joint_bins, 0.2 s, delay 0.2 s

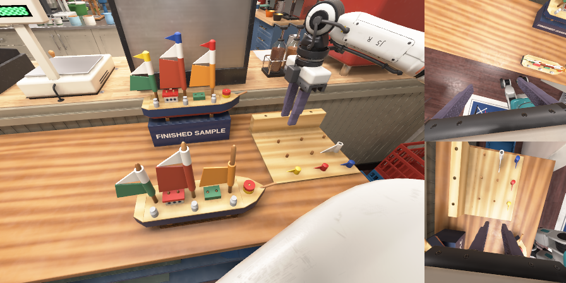R joints 112 83 -99 98 -86 102 -51, 392 -490 219, -1 -1 -100, -92 40 0, 36. L joints 151 31 -122 64 134 -116 29, 434 270 516, 0 0 -100, 0 -100 0, 128. Torso joints 363. Base. Head -32 44. Camera 140 -44 546, 61 -38 -69, -53 -85 0

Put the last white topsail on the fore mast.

119 139 127 112 122 118 101 72 128 128 128 128 128 128 128 255 128 128 128 128 128 128
